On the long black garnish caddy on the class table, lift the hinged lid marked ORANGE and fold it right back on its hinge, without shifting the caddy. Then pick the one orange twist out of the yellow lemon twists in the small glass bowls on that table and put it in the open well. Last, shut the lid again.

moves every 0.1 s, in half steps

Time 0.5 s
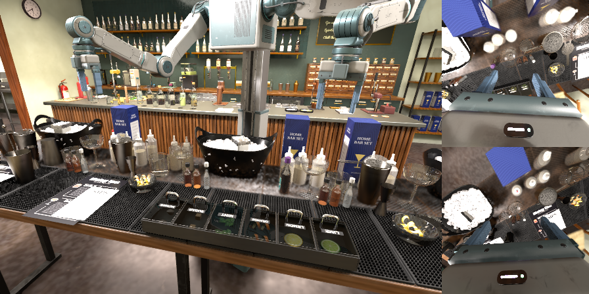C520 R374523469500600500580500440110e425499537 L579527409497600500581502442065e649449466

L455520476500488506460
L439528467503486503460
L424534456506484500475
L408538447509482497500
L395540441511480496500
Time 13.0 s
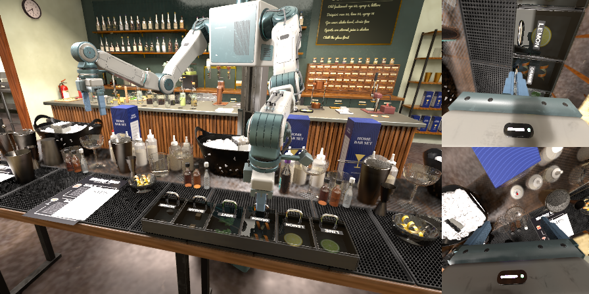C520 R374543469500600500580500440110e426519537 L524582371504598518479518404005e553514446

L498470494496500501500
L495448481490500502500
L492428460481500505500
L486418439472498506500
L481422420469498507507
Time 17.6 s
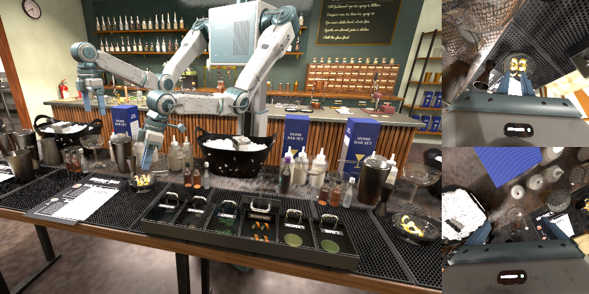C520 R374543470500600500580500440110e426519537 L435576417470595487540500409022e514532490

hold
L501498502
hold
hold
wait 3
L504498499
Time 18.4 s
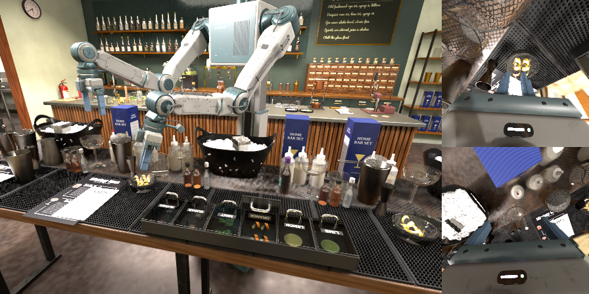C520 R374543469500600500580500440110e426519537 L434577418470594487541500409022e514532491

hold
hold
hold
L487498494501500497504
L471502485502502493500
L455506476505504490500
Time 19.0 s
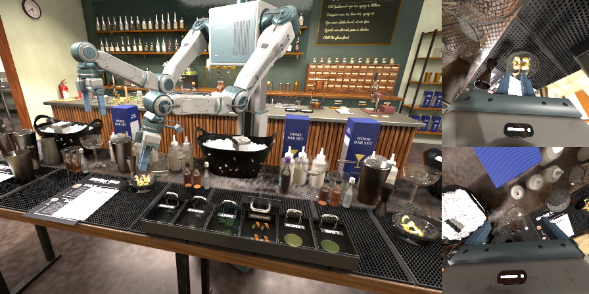C520 R374543470500600500580500440110e426519537 L434577417471595487541500409022e512529488

L449512472504504488500
L455514476
L467516485502502495500
L483510494
L493502498
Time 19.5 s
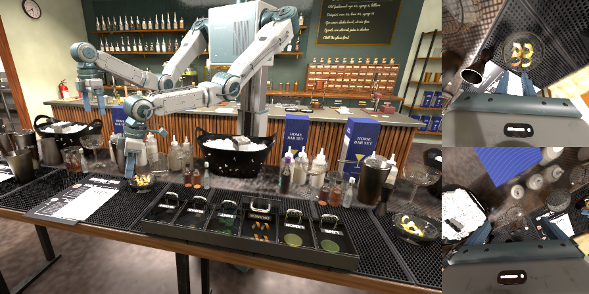C520 R374543469500600500580500440110e426519537 L424581412477597490538500408026e503515478

hold
hold
hold
L503506501505500502500
L503512503508498504500
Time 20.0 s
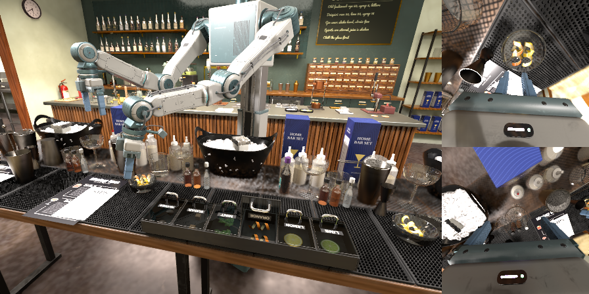C520 R374543470500600500580500440110e426519537 L423582412476597492538501408026e503514477

L505516502508498504500
L505516502
L510512503503500501500
L510504505
L515500507
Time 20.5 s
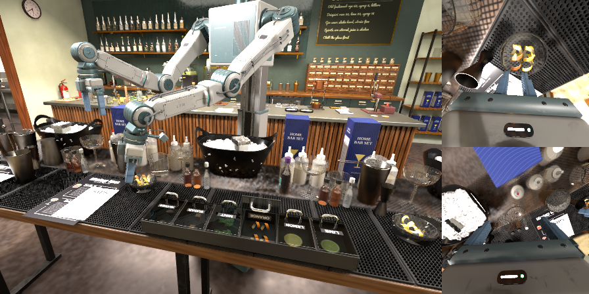C520 R374543469500600500580500440110e426519537 L424585412475597494539505408026e503513475

L518500508
L519498510
L516498509
hold
hold
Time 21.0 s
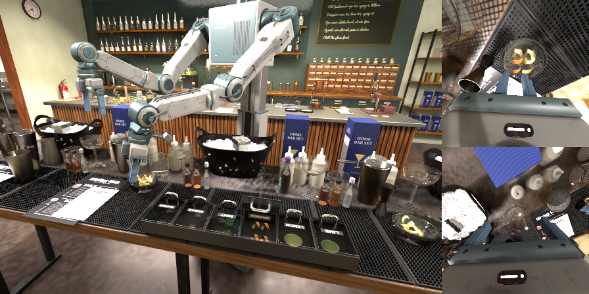C520 R374543469500600500580500440110e426519537 L426585413475597495539505408027e506517478

hold
L503498503500500500497
L503498503500500500496
hold
hold
L503498501500500500497
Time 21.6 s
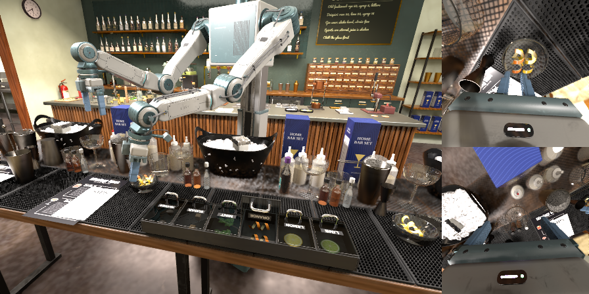C520 R374543470500600500580500440110e426519537 L426585413475597495539505408020e506518478

hold
L504498500500500500497
hold
L504498500500500500497
hold
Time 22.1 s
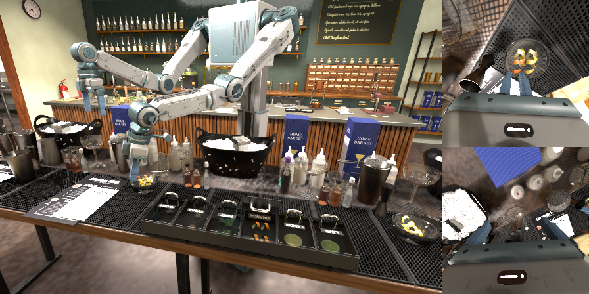C520 R374543470500600500580500440110e426519537 L426585413475597495539505408016e506518478

L503498501
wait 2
L503492501
L503484501
L503470501
L503458503
L503448503
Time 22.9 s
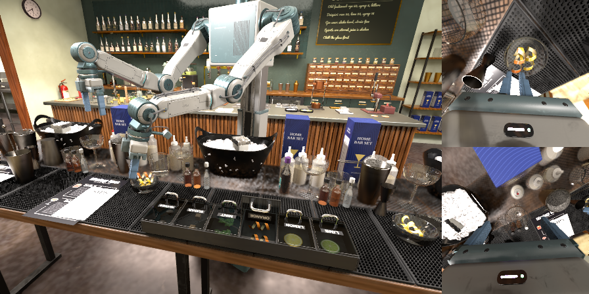C520 R374543469500600500580500440110e426519537 L427582413475597495539505408015e506518479

L503444503
L501450502
L501462502
hold
L503488501
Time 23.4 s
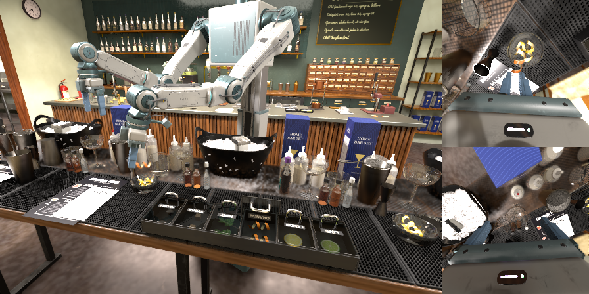C520 R374543469500600500580500440110e426519537 L427573413475597495539505408015e506519480

L503494501
hold
hold
L522494485500504500500
L548492467501508502500
L583490442501514504500
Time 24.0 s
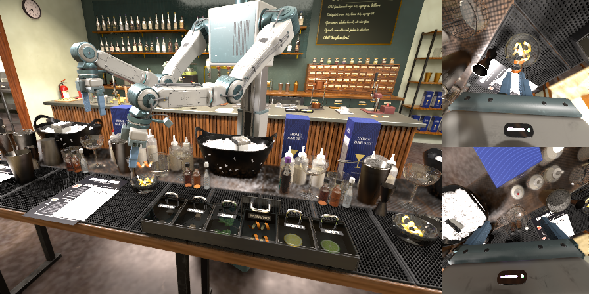C520 R374543470500600500580500440110e426519537 L428572412475597495538505408015e508519478

L608490424504518505500
L628488412504520505500
L634488408505522507500
L635486410503522508500
L635486410503522508500
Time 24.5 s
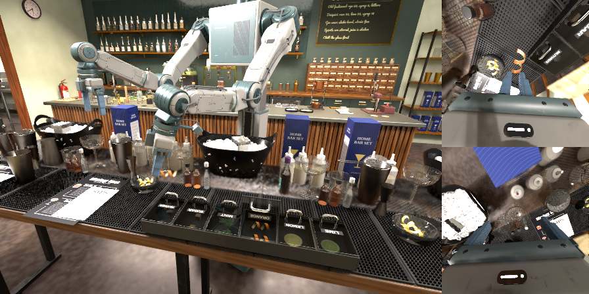C520 R374543469500600500580500440110e426519537 L454571393471596502523509403015e524522466

L636488413502522506500
L639490415502522506500
L641492420500522506500
L645492425501520508500
L648494433499520509500
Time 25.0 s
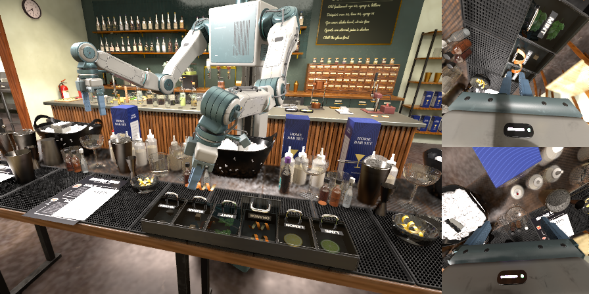C520 R374543469500600500580500440110e426519537 L480569377467594508508511401015e543518452

L650496438498522511500
L649504447492522514500
L640510457487522516500
L603524473484518514500
L559532487485514512500
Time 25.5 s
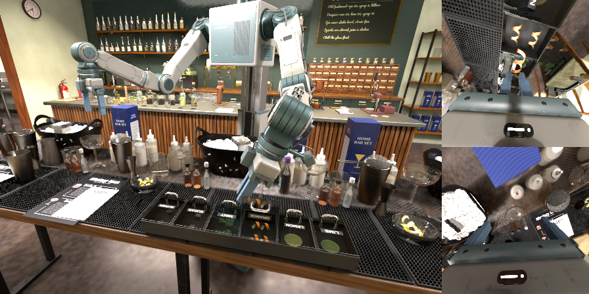C520 R374543469500600500580500440110e426519537 L511571365460591509492506401015e563516446

L522526496490508508500
hold
L499502503
hold
hold
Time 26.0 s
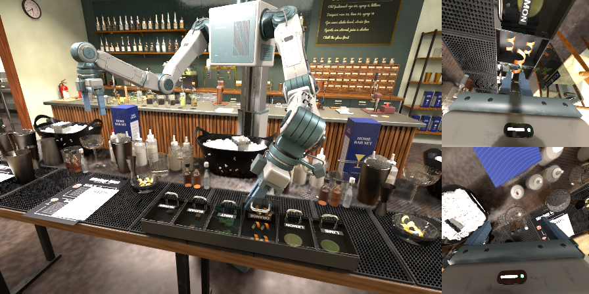C520 R374543469500600500580500440110e426519537 L515575363456590506487501401015e565517447

hold
hold
hold
L496494506
hold
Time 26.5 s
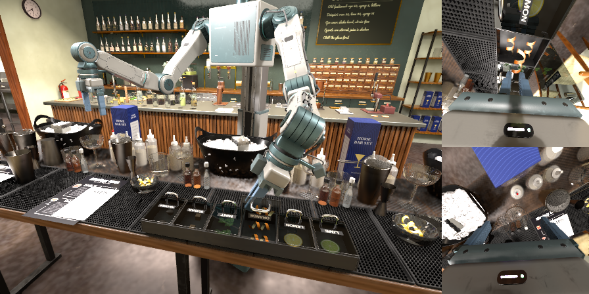C520 R374543469500600500580500440110e426519537 L515575363456590506487501401015e565517447

hold
hold
L503516501497498503500
L506536498495496504500
L508552497493494505500
L508552497495494504500
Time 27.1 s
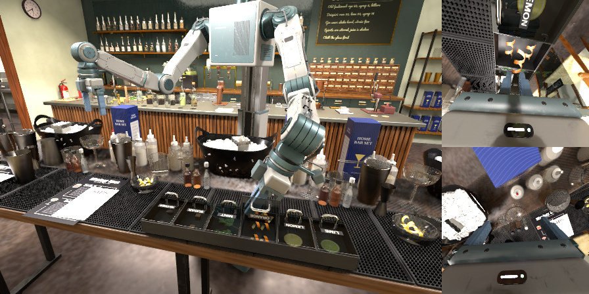C520 R374543469500600500580500440110e426519537 L515580363455589504489498401015e566518448

L506546500
L505534502498498501506
L501520504498500501500
hold
hold
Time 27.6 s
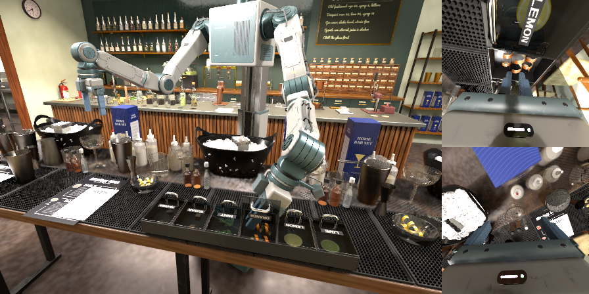C520 R374543469500600500580500440110e426519537 L516588362453588502490497401015e564517447

hold
hold
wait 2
L502468506
L501438508
L503408509501502497500
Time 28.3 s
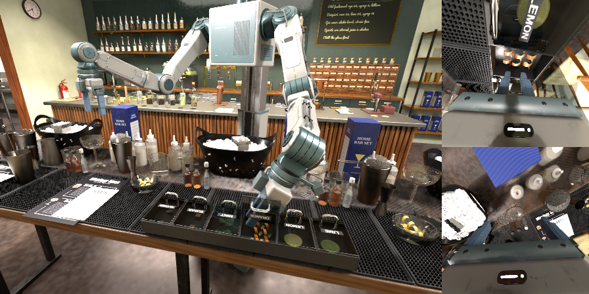C520 R374543469500600500580500440110e426519537 L516586362453588502490497401021e566519448

L505390509504504492500
L507370495504508482500
L507356474502512470497
L505358432489510457500
L501376399475508450500
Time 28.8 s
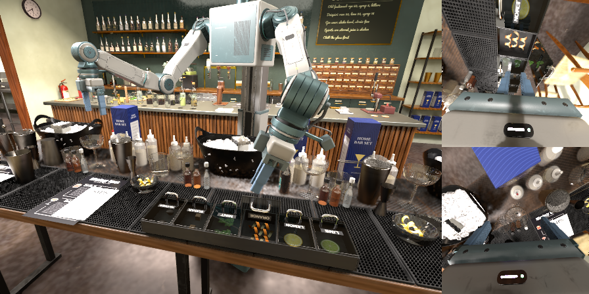C520 R374542469500600500580500440110e426519537 L518558359467594504484498401021e564512443

L498428390466506449500
L498482403465504451500
L499522441474504465497
L501540474
L502546495493502492497
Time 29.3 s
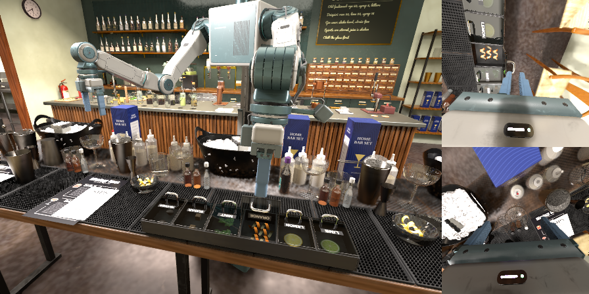C520 R374543469500600500580500440110e426519537 L518554341495599486479485403015e548494436

L503546503
L501546504
L500540504
L498526505
hold
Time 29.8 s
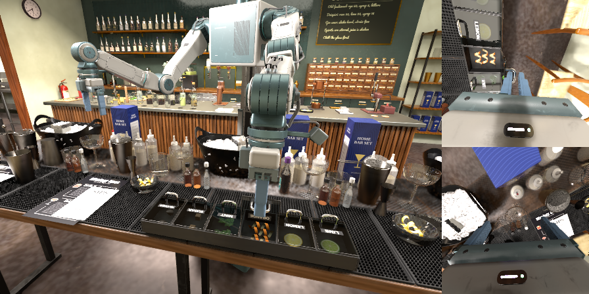C520 R374543469500600500580500440110e426519537 L517563340496599485479484404012e544488434

hold
hold
hold
hold
hold
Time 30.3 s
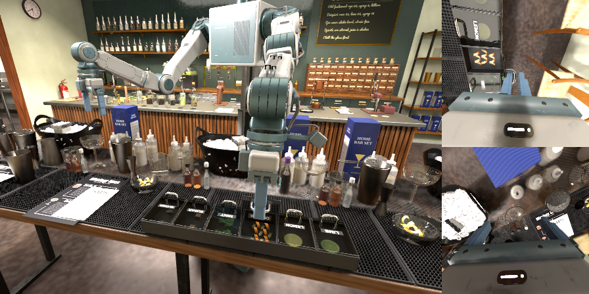C520 R374543469500600500580500440110e426519537 L517564340496599485479484404013e544486433

L504494511
L506494515500500500497
L506494515500502500497
hold
L502494510500500500497
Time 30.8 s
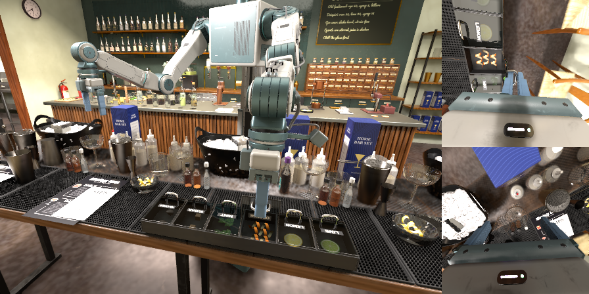C520 R374543469500600500580500440110e426519537 L518564341496599485478484404007e546493435

hold
hold
L502494510
L505492526504500499500
L508490546509500497500
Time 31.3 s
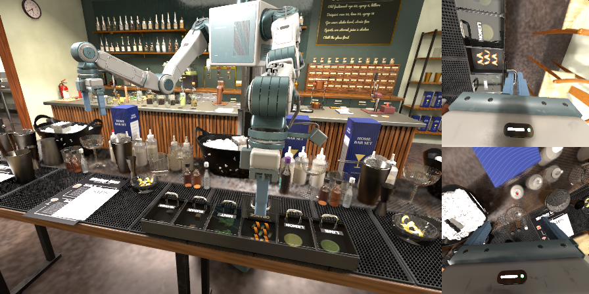C520 R374543469500600500580500440110e426519537 L518564342497599486479485403007e547495436

L516494571516502496500
L521502590521502494500
L524518600526500495500
L524534600528500494500
L521550592530498493500
